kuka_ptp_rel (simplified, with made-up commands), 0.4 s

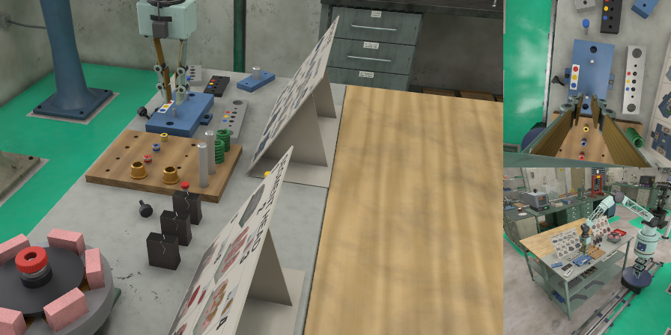R joints 26 54 83 0 43 -26, 850 -392 947, 1 0 -100, 1 -100 0, 22. Torso joints 225. Base. Camera -253 -853 1515, 81 18 -56, 23 -97 2

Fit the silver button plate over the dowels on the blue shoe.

PTP_REL {A1 0.00, A2 -0.45, A3 0.04, A4 -0.01, A5 0.40, A6 0.01}
